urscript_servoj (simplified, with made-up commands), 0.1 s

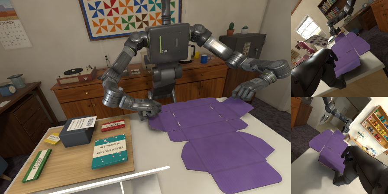R joints 46 40 -34 68 107 -84 -79, 502 -231 47, 2 35 -94, 4 94 35, 31, tips 16 15 107, 16 78 107, 7 44 74, -10 40 66, -21 39 59. L joints 45 37 -28 68 102 -88 -78, 504 226 47, 1 -34 -94, -3 94 -34, 31, tips 16 -15 107, 16 -78 107, 6 -44 74, -10 -40 66, -22 -39 60. Torso joints 340. Base. Camera 1023 -313 458, -87 9 -49, 16 98 -10
right: servoj([0.8030, 0.7052, -0.5861, 1.1856, 1.8735, -1.4724, -1.3767])
right: rq_move(173)
right: set_thumb([0.016, 0.015, 0.107])
right: set_index([0.016, 0.078, 0.107])
right: set_middle([0.007, 0.044, 0.074])
right: set_ring([-0.010, 0.040, 0.066])
right: set_little([-0.021, 0.039, 0.059])
left: servoj([0.7790, 0.6472, -0.4887, 1.1811, 1.7810, -1.5272, -1.3534])
left: rq_move(172)
left: set_thumb([0.016, -0.015, 0.107])
left: set_index([0.016, -0.078, 0.107])
left: set_middle([0.006, -0.044, 0.074])
left: set_ring([-0.010, -0.040, 0.066])
left: set_little([-0.022, -0.039, 0.060])
set_torso([0.340])
set_base([0.000, 0.000, 0.0000])

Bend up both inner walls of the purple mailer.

right: servoj([0.7757, 0.6727, -0.5249, 1.1299, 2.0038, -1.4938, -1.4399])
right: rq_move(184)
right: set_thumb([0.016, 0.019, 0.105])
right: set_middle([0.006, 0.044, 0.074])
left: servoj([0.7453, 0.6121, -0.4151, 1.1375, 1.8972, -1.5388, -1.3997])
left: rq_move(184)
left: set_thumb([0.016, -0.018, 0.106])
left: set_index([0.016, -0.078, 0.108])
left: set_ring([-0.009, -0.040, 0.066])
set_base([0.000, 0.000, 0.0002])
